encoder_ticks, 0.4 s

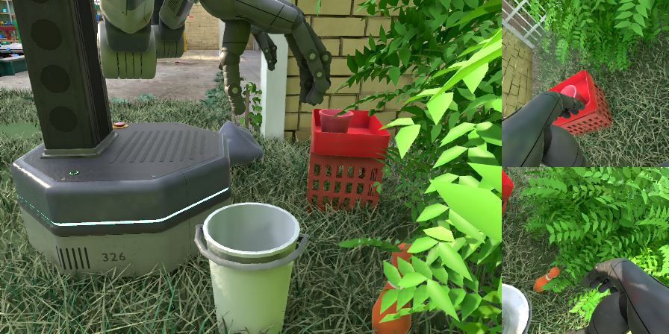R joints 94 7 -21 110 46 -99 -64, 290 -458 455, 14 -4 -99, 99 9 13, 70, tips 15 5 125, 21 88 126, 4 91 125, -12 91 122, -27 93 108. L joints -36 1 -29 119 -33 -100 53, 295 -17 451, 0 0 -100, -100 0 0, 96, tips 15 12 123, 21 -106 124, 4 -106 125, -13 -107 122, -28 -104 102. Torso joints 173. Camera 224 -860 530, 9 92 -37, 100 -9 1
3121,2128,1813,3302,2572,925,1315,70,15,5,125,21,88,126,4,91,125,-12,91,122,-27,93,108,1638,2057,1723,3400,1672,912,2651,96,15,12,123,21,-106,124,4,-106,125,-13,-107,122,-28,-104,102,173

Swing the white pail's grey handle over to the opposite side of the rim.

3130,2037,1971,3147,2705,943,921,45,15,15,124,21,81,126,4,83,125,-12,83,122,-27,86,109,1638,2057,1723,3399,1672,912,2651,96,15,12,123,21,-106,124,4,-106,125,-13,-107,122,-28,-104,102,173
